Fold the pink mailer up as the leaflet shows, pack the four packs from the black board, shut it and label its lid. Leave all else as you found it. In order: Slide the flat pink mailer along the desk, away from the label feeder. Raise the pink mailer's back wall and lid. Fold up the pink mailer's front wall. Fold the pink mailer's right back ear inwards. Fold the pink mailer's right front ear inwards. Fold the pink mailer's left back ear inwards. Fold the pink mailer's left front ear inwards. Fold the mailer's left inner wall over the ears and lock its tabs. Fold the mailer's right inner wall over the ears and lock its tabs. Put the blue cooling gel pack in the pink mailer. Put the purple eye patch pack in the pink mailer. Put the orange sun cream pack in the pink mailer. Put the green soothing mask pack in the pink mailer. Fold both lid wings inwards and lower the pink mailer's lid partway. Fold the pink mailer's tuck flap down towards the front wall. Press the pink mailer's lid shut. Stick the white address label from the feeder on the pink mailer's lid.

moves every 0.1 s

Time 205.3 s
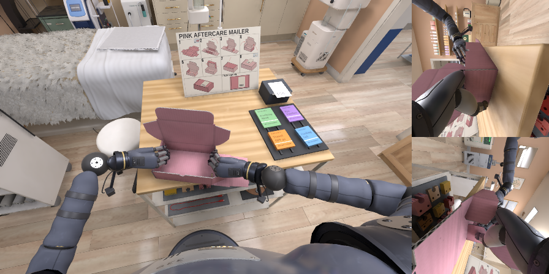C554 R510644326469549581405491469000t514542624i522556626m504556626r486555623l473551609e619597270 L456647332529567569405514526023t514472625i521434625m504435625r488434622l472432609e405627233 E492554

R499504503t501497500i500503500m500503500r500503500l500504500
R499503503503500500500t501496500i500504500m500504500r500504500l500505500
R499502502502500500500t501486500i500512500m500511500r501507499l500515500
R499501502t500488500i500511499m500508500r501508499l500513500 L500516502
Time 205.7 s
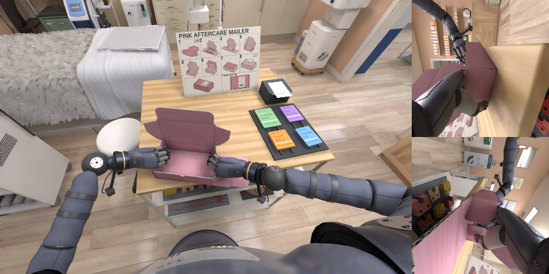C554 R510644326469549582405491469007t515538624i523560626m504560625r486559623l473556609e619597270 L456647332529567569405514526023t514472625i521434625m504435625r488434622l472432609e405627233 E492554

R499499502501500500500t500492500i499509499r501507499
R499499502i498505499l500503500
Ri498501500
Ri499497500
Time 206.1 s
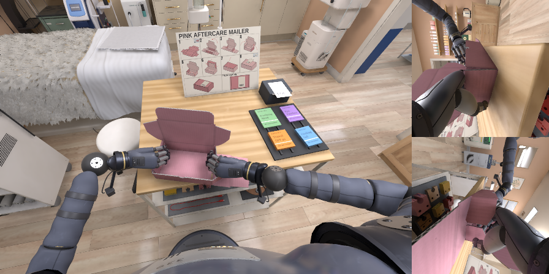C554 R510643326469549582405491470027t515527624i521571625m504566625r488567621l473568609e619596270 L455647332529567569405514526023t514472625i521434625m504435625r488434622l472432609e405627233 E492554

R499501503
Ri501497500
hold
Ri500498501e500503496
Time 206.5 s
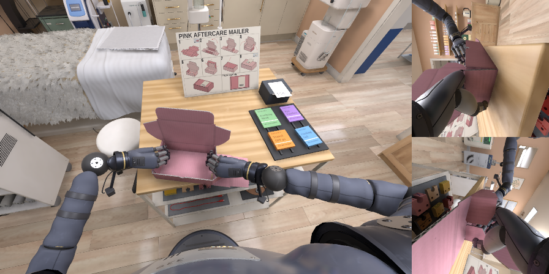C554 R510643326469548582405491469025t515527624i521568625m504566625r488567621l473568609e619597270 L455647332529567569404514526023t514472625i521434625m504435625r488434622l472432609e405627233 E492554

Ri500499500e499507491
Re498509489
Re498509489
Re498509489
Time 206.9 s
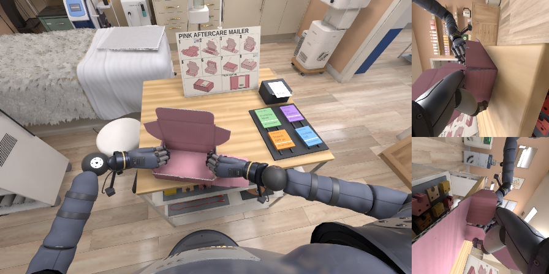C554 R510643326469548582405491469024t515527624i521566625m504566625r488567621l473568609e618599266 L456647332529567569404514526023t514472625i521434625m504435625r488434622l472432609e405627233 E492554

R499501502e497509488
Re497509488
Re497509488
Re496509488
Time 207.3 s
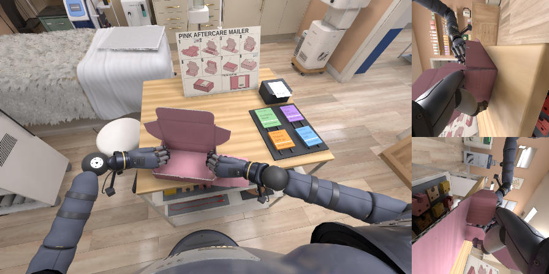C554 R510643326469548582405491469024t515527624i521566625m504566625r488567621l473568609e617603261 L456647332529567569404514526023t514472625i521434625m504435625r488434622l472432609e405627233 E492554

Re495510487
Re494511486
Re493512485
Re492513483
